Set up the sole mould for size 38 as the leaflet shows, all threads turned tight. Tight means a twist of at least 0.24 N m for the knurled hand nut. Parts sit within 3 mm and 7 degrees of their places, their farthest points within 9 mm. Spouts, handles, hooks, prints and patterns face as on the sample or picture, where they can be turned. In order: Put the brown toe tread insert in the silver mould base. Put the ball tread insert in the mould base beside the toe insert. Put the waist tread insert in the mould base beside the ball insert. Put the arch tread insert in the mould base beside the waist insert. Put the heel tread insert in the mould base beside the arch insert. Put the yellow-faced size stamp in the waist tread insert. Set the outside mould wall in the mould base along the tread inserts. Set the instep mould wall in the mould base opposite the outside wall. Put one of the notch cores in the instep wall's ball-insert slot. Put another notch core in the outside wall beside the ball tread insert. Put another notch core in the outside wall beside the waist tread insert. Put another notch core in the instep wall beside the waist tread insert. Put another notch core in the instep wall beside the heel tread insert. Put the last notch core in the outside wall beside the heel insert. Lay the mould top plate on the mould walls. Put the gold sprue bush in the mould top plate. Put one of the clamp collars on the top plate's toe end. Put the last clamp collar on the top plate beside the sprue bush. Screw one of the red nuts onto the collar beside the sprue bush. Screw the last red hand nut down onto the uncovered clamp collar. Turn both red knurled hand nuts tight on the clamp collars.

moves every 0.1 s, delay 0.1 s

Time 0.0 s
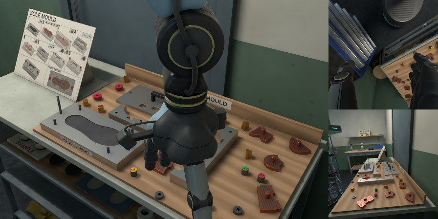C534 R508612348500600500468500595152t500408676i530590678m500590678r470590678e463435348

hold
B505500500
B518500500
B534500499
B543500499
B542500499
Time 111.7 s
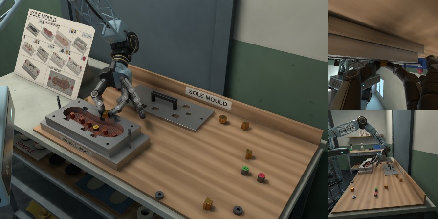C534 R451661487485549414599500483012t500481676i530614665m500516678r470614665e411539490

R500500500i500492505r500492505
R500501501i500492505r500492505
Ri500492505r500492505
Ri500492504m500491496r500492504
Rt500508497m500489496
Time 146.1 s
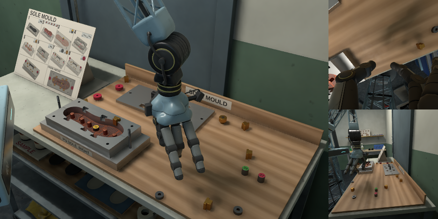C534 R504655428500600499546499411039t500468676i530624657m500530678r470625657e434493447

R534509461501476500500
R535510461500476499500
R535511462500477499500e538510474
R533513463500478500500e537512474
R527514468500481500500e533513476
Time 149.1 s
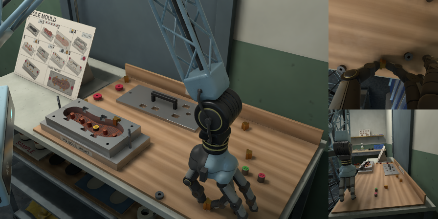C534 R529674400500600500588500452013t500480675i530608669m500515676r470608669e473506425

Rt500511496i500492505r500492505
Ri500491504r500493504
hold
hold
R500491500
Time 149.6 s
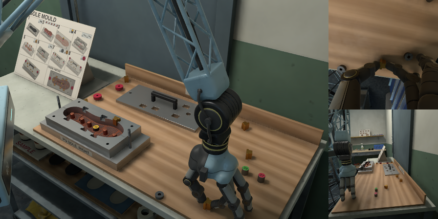C534 R529674400500600500588500452013t500480675i530595676m500515676r470598675e473506425

R498482501
R488475507500495500500
R477474515500489500500
R466477524500483500500
R458481529500479500500
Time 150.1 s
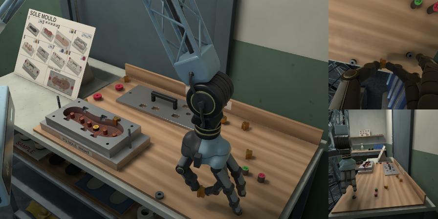C534 R523664404501600500592499461013t500480675i530595676m500515676r470598675e465499425

R453486532500477500500e464476505
R451488533500476501500e464478506
R450489534500475501500e465480504
R451489534500475501500e465480501
R450488534500476501500e465482501
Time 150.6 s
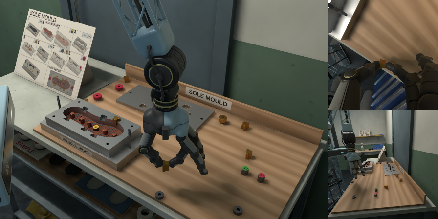C534 R499657421501600500600499503013t500480675i530595676m500515676r470598675e447486426

R451489534500476501500
R451489534500475501500
R451489533500475500500
R450488533500476500500
R450489534500476501500
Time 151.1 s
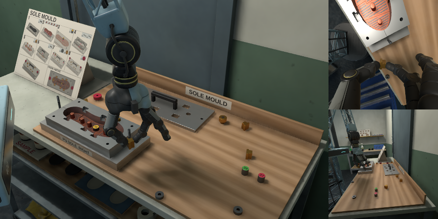C534 R473651438501600500589499545013t500480675i530595676m500515676r470598675e428477426

R453492534500476501500
R454496532500477501500
R458504529500479501500
R465513523500483501500
R478519515500489501500
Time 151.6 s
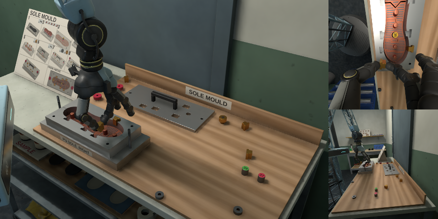C534 R449650455501600500564500577013t500480675i530595676m500515676r470598675e413474428

R490519507501495501500
R497512501
hold
R500500500500500500500
hold
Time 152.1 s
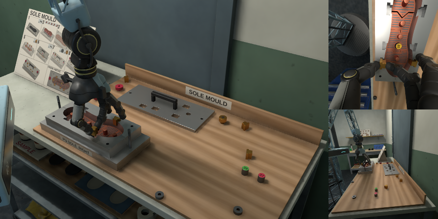C534 R445657457500600500558500581013t500480675i530595676m500515676r470598675e416477434

hold
R501500499501500500500
R501501499
R501501500501500500500
R500502500
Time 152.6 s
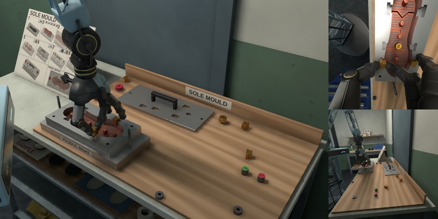C534 R445657457500600501558499581013t500480675i530595676m500515676r470598675e417478434

R500502500
R500503499
R500503500
R499504500
R500505500
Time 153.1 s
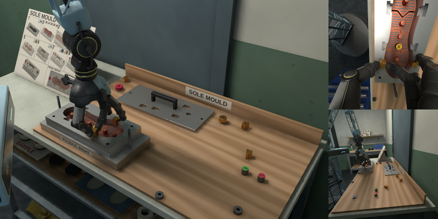C534 R445658458500600501558499581013t500480675i530595676m500515676r470598675e418478434

R500506500
hold
hold
R500501500
hold
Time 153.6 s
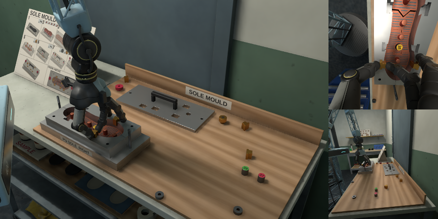C534 R445660458500600501558499581013t500480674i530595676m500516676r470598675e420480436

Rt500508497m500487495r500499500
Rt500503499m500496498
R500502499t500499500m500501500r500501500
Rr500501500
Rt500498500
Rm500500499
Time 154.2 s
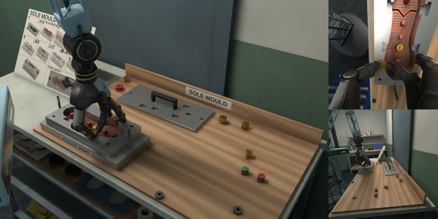C534 R445660458500600501558499581015t500480674i530595676m500518677r470598675e420480436

Rt500495501i500502499m500502500r500501499
R500501500t500489501i500511495m500508500r500510494
R500499500t500485502i500516491m500511501r500516491
R500491499t500484502i500516490m500508501r500516490
R501481499t500492502i500515490r500513491
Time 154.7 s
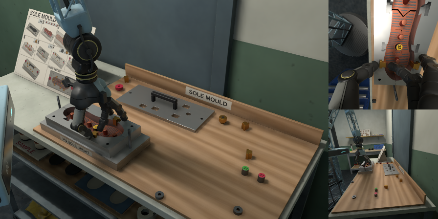C534 R445660458500600501558499581024t500475674i530601673m500523677r470603672e420480436

R507470499500502499500t500500501i500511493r500510492e473483481
R516466499500505500500t500503500i500508494r500510491e474483478
R533472499500510500500t500504500i500506495m500501500r500507493
R549483497500514500500t500502500
R560496497499516500500r500503497
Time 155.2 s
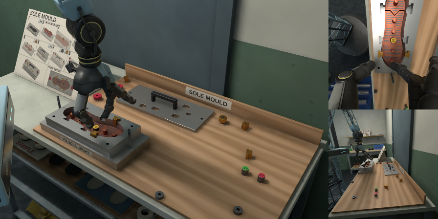C534 R452647457501600501564498577039t500467676i530621660m500529678r470620661e411473427

R562504497499517500500r500503497
R563509496499518500500r500503497
R564510496500518499500r500503497
R564511496500517499500r500503497
R563510496500518499500e533523518
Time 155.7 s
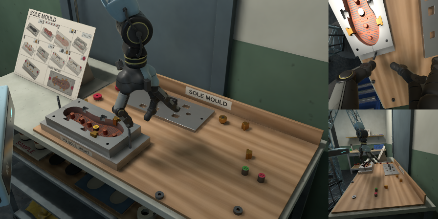C534 R483648455500600500584500554038t500468676i530624657m500529678r470617664e426480433

R563510496500518499500r500505496e533525517
R563510496501518499500r500506495e533527515
R563510496501517499500r500505496
R563510496500517499500r500505496
R563510496500518499500r500505496
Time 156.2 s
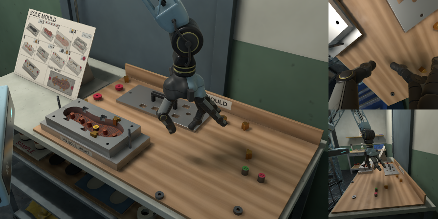C534 R516654453500600500597500525038t500468676i530624657m500529678r470619662e444494442

R563511496500518500500r500505496
R562510496500517500500
R561511496500517499500e533537507
R557512497501516498500r500502498e531537506
R551513497501514499500
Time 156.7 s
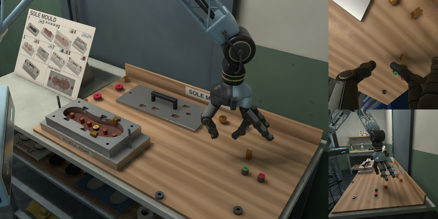C534 R548659451499600499600501494038t500468676i530624657m500529678r470623659e462512447

R538514497501510499500
R524513498500507499500
R510508499
hold
R500500500
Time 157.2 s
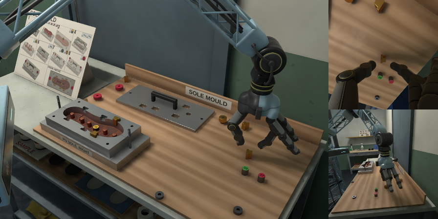C534 R565665450499600499597501477038t500468676i530624657m500529678r470623659e473526448

hold
R500501500t500502500m500499500r500502498
R500506500t500505500m500495500
R499512500501500499500t500505500
R499518500t500505500m500495500
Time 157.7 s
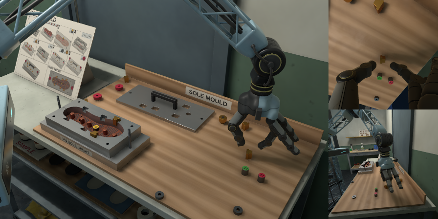C534 R565666450500600500597500478035t500470676i530624657m500528678r470622659e473527448

R500518499t500503499m500497499r500502498
R500514500t500507498i500496503m500491497r500499500
R500508500t500501500i500501500m500499500r500503497
R500503500t500503499i500499501m500496499r500502498
Rt500498501i500503498m500503502r500503497
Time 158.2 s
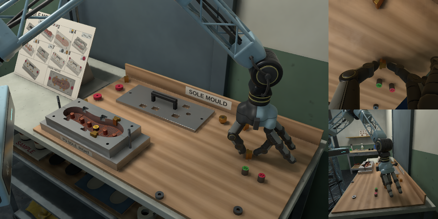C534 R565674450501600500597500478020t500476675i530622659m500520676r470619662e475530448

Rr500503497
Rr500503497
Rt500501500m500499500r500507494
Rt500504500m500495500
hold
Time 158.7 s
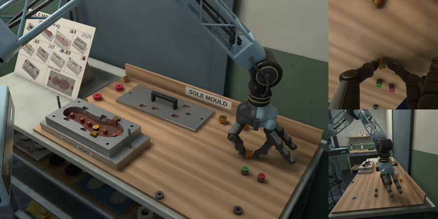C534 R565674450501600500597499478023t500476676i530625657m500522678r470620661e476530448

Rt500504500m500495500
Rt500504500m500495500
Rt500501500m500499500
Rt500505498i500498502m500492496r500498501
Rt500510496i500494505m500484493r500494505
Rt500513495i500491508m500480491r500493506
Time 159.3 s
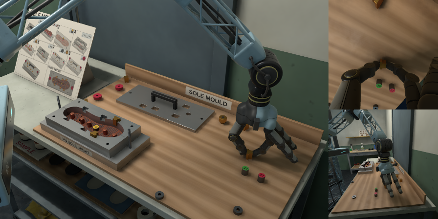C534 R565674450501600500597499478014t500479676i530624658m500516678r470623659e476530448

Ri500492506r500492506
Ri500492506r500492506
Ri500492506r500492506
Ri500492505r500492505
Ri500492505r500492505
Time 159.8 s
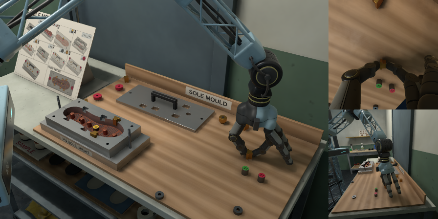C534 R565674450501600500597499478012t500480675i530611668m500516677r470611667e476530448

R500500500i500494504r500492505
R500501500i500493504r500492505
Ri500495502r500493504
R500499500
Ri500497501
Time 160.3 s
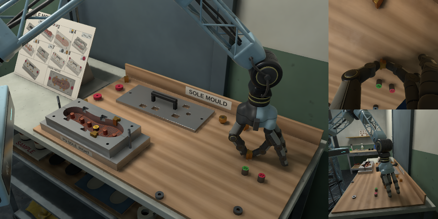C534 R565674450501600500597499478012t500480675i530600674m500516677r470600675e476531448

Ri500495502
hold
hold
R499491499
R496481500500499500500
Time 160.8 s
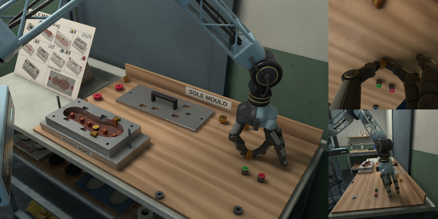C534 R565674450501600500597499478012t500480675i530595676m500516677r470599675e476530448

R484473502500496500500
R470473504500492500500e475469502
R455477505500488500500
R445482506499486501500
R439486507499484501500
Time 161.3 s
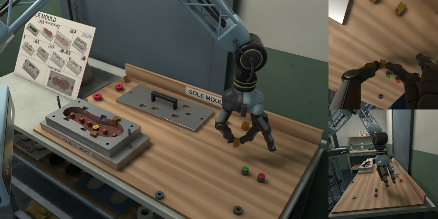C534 R554663451501600501599499488012t500480675i530595676m500516677r470599675e466517447

R438488508500484501500
R437489508500484501500
R438489507499484501500e464469496
R437489508499484501500e463471496
R437489508500484501500e464472493
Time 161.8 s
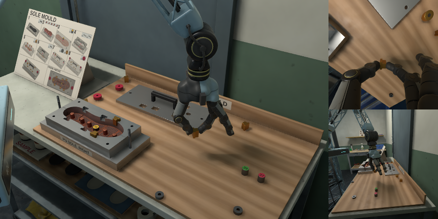C534 R520656455501600500598499519012t500480675i530595676m500516677r470599675e448499444

R438489507500484501500e465474490
R438489507499484501500
R437489508499484501500
R438489508500484501500
R438489507500484501500
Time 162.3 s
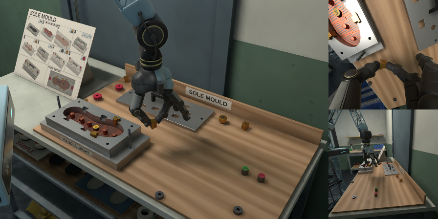C534 R487651460501600500589499546012t500480675i530595676m500516677r470598675e429485439

R438489507499484501500
R438489508499484501500
R438490508500484501500
R440494507500484501500e468488489
R443500506500485501500
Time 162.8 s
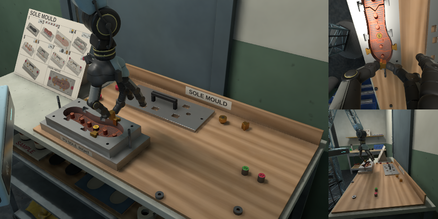C534 R459646463501600500574499567012t500480675i530595676m500516677r470598675e412475431

R451513506500487501500
R462524504500490501500
R478527502
R490523501500498500500
R498513500
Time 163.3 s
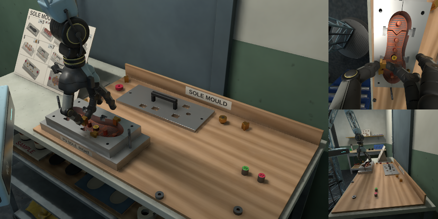C534 R436654466501600500559500581012t500480675i530595676m500516677r470598675e405476435

hold
R500500500500500501500
hold
R501500500
hold
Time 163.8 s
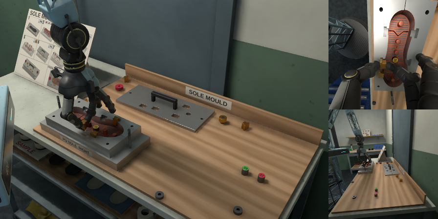C534 R436657466500600500558500581012t500480675i530595676m500516677r470598675e408478438

hold
R500500500501500500500
R499501500502500500500
R499502499
R500502499
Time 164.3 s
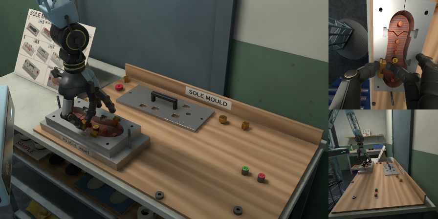C534 R435657466500600502558499581012t500480675i530595676m500516677r470598675e409478437

R500502500
R500503500
R500503500
R500503500
R500504500
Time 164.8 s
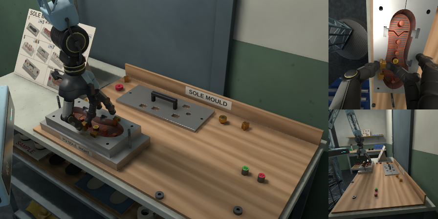C534 R435658466500600502558499581012t500480675i530595676m500516677r470598675e411479438

R500506500
hold
hold
R500501500
hold
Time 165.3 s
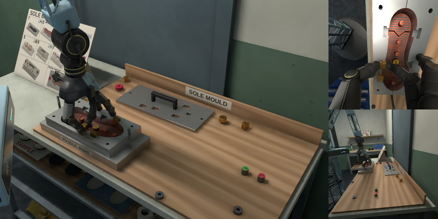C534 R435660466500600502558499581012t500480675i530595676m500516677r470598675e412480440

Rt500509497m500486495r500499500
Rt500503499m500495499
R500502499t500499500m500500499r500501500
Rm500500499r500501500
Rt500498500m500500499
hold
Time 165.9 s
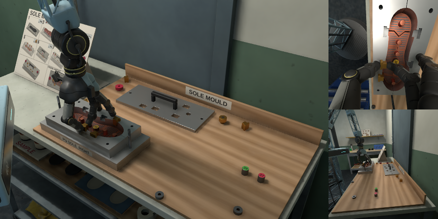C534 R435660466500600502558499581015t500480675i530595676m500519678r470599675e412480440

Rt500495501m500501500
Rt500490501i500510495m500507499r500508495
R500499500t500484502i500519489m500512500r500514491
R500491499t500483502i500520488m500509500r500519487
R502483500500501500500t500485501i500517488r500516489
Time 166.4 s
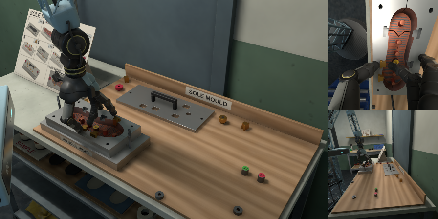C534 R435660466500600502558499581028t500474675i530604671m500525677r470605671e412480440

R513478502500505500500t500497500i500511492m500501500r500512491
R528480505500510500500t500503500i500508494r500507494
R544488507500516500500t500506500
R554495509499521500500i500502498r500504497
R559501510499523500500e518515520
